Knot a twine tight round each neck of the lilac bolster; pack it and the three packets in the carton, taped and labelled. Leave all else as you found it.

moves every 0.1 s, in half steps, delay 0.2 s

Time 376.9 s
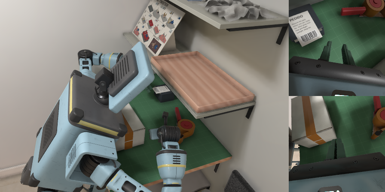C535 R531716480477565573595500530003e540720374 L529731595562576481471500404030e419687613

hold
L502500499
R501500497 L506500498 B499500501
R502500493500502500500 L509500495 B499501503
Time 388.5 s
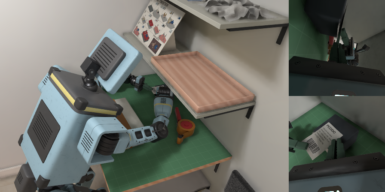C535 R555739609513554583599500485003e536725489 L534742613587512452511401494000e417741606

R503502490 L488494496
R502480478 L475486490
R499458464498498501500 L465482487
R490454440500494500500 L463482486
R480468418498492501500 L466484489
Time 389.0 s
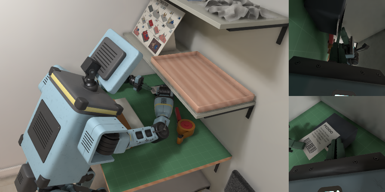C535 R556738607513556582599500485003e538725487 L531740612587512453511401494000e413741607

R476476406498490501500 L472488493
R475478403500490500500 L475490495
R471480400500490500500 L474490493498504501500
R470480400498488501500 L474488488498508501500
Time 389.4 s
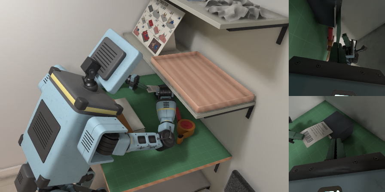C535 R552730590508556583600500490003e545727473 L524737610587512453511401494000e404740609

R463478405496488501500 L479488484497512499500
R453478409494486502500 L483488478497520499500
R442476417492484501500e517484442 L489486470497530499500
R434474424489482500500 L493482464496538500500
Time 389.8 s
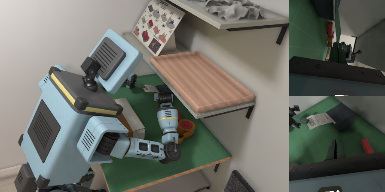C535 R545725569502556583600499498003e551730455 L519734607585512448510401495000e400739609

R431474428487482500500 L495482457494544500500
R431474428487482500500 L495480451494550500500
R429474430487482499500 L487478443494556500500
R430478432487480499500 L478476436494558500500
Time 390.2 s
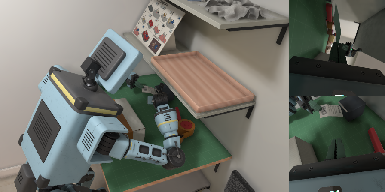C535 R532720551492562578599499510003e554726445 L517731599568509427508400495000e409738610

R428484437487474499500 L465478428497558503500
R425492442486466497500 L450480423500556504500
R434500454487462494500 L441480422501554504500
R442506464487460494500 L435482422503554503500
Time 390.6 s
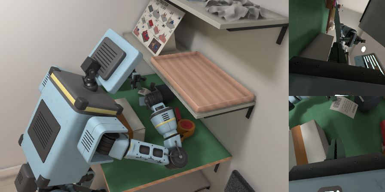C535 R517715536482569570597499525003e556721442 L512725585531506405507400496000e424734608

R448508470488462496500 L434482420503554503500
R454508472490466497500 L434482420503552503500
R457508475492468496500 L437482423503550503500
R459508477492470495500 L440484430501546504500
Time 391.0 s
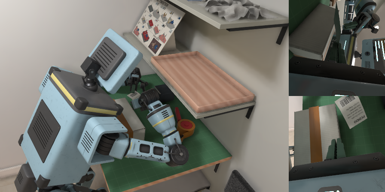C535 R504716528468576556586499552003e556719445 L498721568490507401507401492000e430733606

R468506484492478496500 L455488448501534504500
R481504490495486498500 L474494469501520502500e511498496
R492500496 L488498485500510500500e505494502
R497500499500498500500
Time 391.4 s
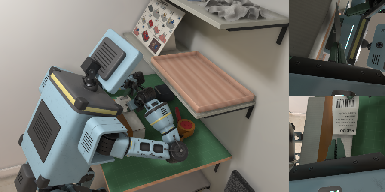C535 R495718523460580544573499568003e556718449 L486718553459508409506401488000e435735603

hold
hold
hold
hold
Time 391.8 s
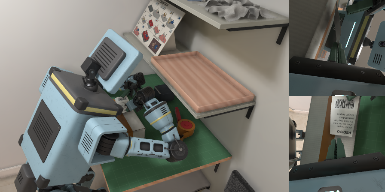C535 R494718522459581542571500571003e556718450 L485717551455509411506401488000e435734603

L500498500
L497498499
hold
hold
hold
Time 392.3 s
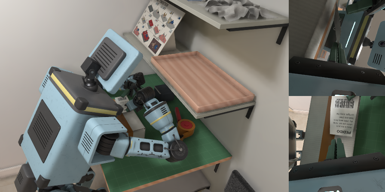C535 R494718522459581542571500571003e556718450 L484717551455509411506401488000e435734604

R497502510 L502508499
R494506519 L502516499
R489512534 L501526502e494500502
R484518544 L501536502e492494507
R486524542 L503534501e495498504
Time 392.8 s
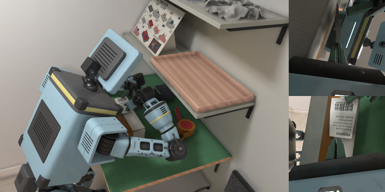C535 R494718524459581542571500571003e556718452 L485719551455509411506401488000e435735603

R490530531 L503524501
R495532517500500500500 L500512500
R498532505 L500504500
R498524501 L500502500
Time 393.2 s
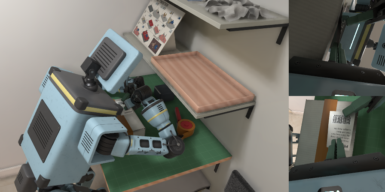C535 R491723532459581542571500571003e553721459 L485725551455508411506401488000e434734604

R500516500
hold
hold
hold
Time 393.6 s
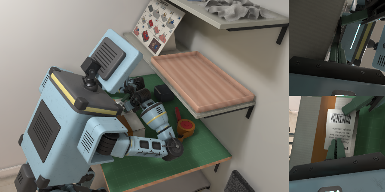C535 R490728533458581542571500571003e552724458 L485726551455509411506401488000e434735604

L500498500500500500513
L500494500
L500494500
L500496500
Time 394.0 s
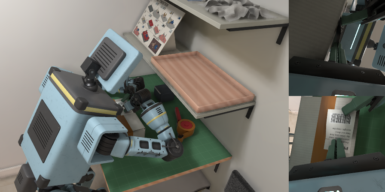C535 R490728533458580542571500571003e552724458 L485726551455508411506401488003e434735604

hold
hold
L500500504
L500500511500498500500
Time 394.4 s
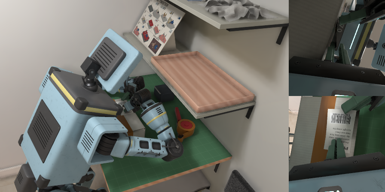C535 R490728533458580542571500571003e552724458 L485725551455509411506401488013e434734604

L499500520500496500500
L496500525500496500500
L496498529500494500500
L497498531500494500500
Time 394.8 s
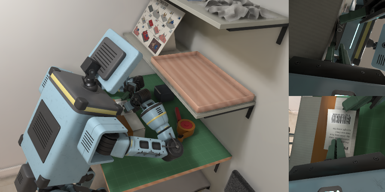C535 R490728533458580542571500571003e552724458 L484724553456509411506401487013e433734605

L496498536500494500500
L496498540500492500500
L493494556500490500500
L491488567500488500500
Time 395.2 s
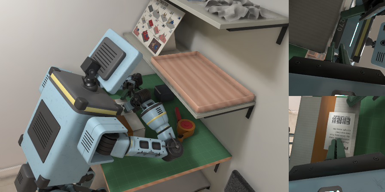C535 R490728533458580542571500571003e552724458 L483724560460509409506401488013e429733607

L493490556500490500500
L495494534500492500500e486482514
L497498516e491486510
L500500506
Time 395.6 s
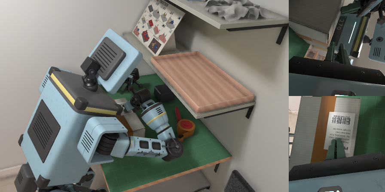C535 R490728533458581542571500571003e552724458 L482722573468509406507401488013e424730610

hold
hold
R500498500 L497498503500498496537
R498488505 L495498508500494489500
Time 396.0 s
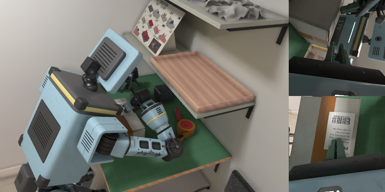C535 R490728533458580542571500571003e552724458 L481722575469509405508401488013e423728611

R488484526 L488496519498488477500
R480490544 L483494528496484467500
R483506534 L479492531498482465500
R494518513 L483492528498482467500
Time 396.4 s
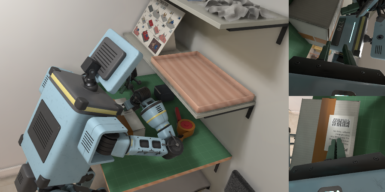C535 R489726535458581542571500571003e552723461 L480721577475511404499401489042e420728613

R500518500 L488492519498486473500
R502512499 L492496514500492483500
hold
R502508499
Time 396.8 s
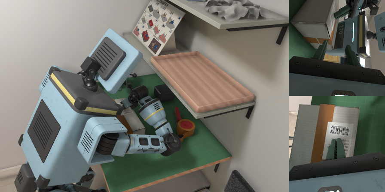C535 R487728540458581542571500571003e550723465 L476720583490514401476404489050e409729614

R501498497 L502500499498500501500
R499488503
R487484524
R479490542
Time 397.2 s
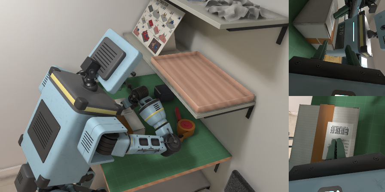C535 R487728540458581542571500571003e551723465 L476720583492514401473404488050e408729614

R485506533
R496518512
R500518500
R499510498
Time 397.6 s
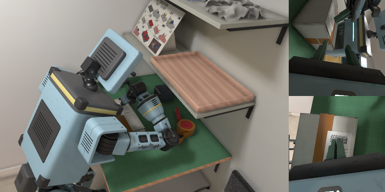C535 R484726546459581541571500571003e548721472 L476719584492514401474404489050e408729614

R500510500
R500508500
R500498500
R499490503
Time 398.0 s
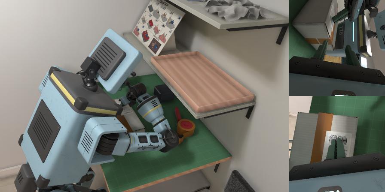C535 R484728546458580542571499571003e548723471 L476719583492514401474404489050e408729614

R489484521
R482490539
R486506531
R495518510
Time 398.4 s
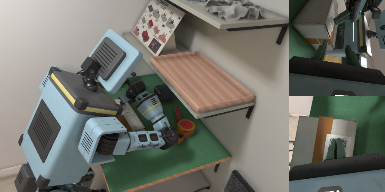C535 R483726549458581542571500571003e548721474 L476719583492514401474404489050e408729614

R500518500
R500510500
R500510500
hold
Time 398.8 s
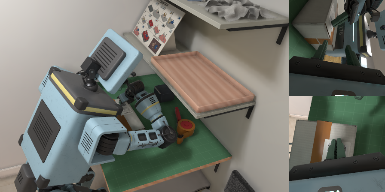C535 R481728552458581542571499571003e546722477 L476719583492514401474404489050e408729614

hold
R501498497
R502484493
R504454488
R511432479500500500540
R524432461500500500540
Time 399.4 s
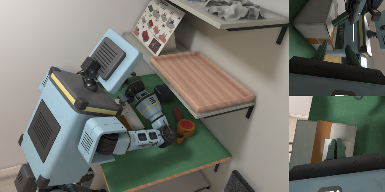C535 R482726552458581542571500571003e546721477 L476720583492514401474404489050e408729614

R537444446500500500540
R544454439500500500540
R540462440 L500500500
R527474458
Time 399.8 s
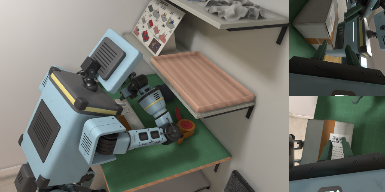C535 R487713544459581542571500571034e550713473 L476719583492514401474404489050e408729614

R516486475
R508494488
hold
hold
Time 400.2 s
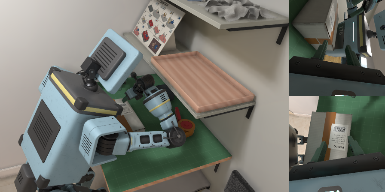C535 R493707534459581542571499571060e554711465 L476719583492514401474404489050e408729614

hold
R501492497500500500520 L500490504500500500529
R504482492 L500478506
R508468486 L500458513
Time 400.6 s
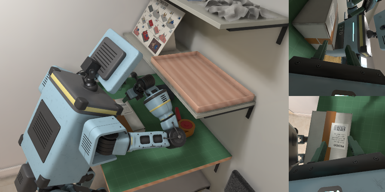C535 R494707533459581542571500571060e554711464 L476719584492514401474404489053e408729614

R509456479 L499440520
R509450478 L498432524
R509450478 L499436522
R506464483 L499452515
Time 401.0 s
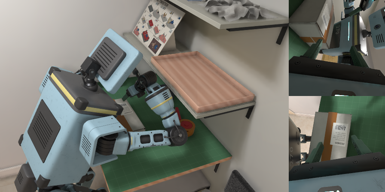C535 R495699530459581542571500570080e555707464 L476709587492514401474404489079e410725616

R505478490 L499470509
R502490495 L500486504
L501496502
hold
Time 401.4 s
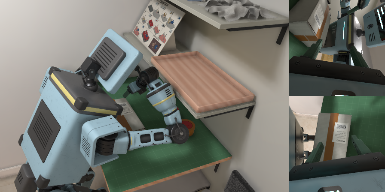C535 R497692527459581542571500571080e556701463 L475700590492514401474404488079e413720617

hold
hold
hold
hold
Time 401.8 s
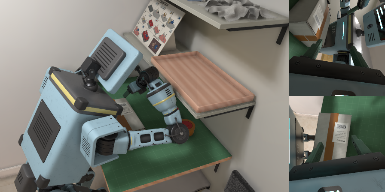C535 R497692527459581542571500571080e556701463 L476699590492514401474404489079e413720617

hold
hold
hold
hold
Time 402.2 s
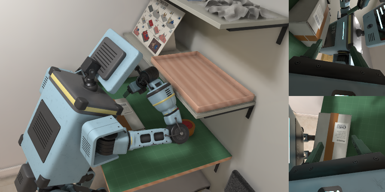C535 R497692527459581542571500571080e556701463 L476700590492514401474404489079e413720617

done
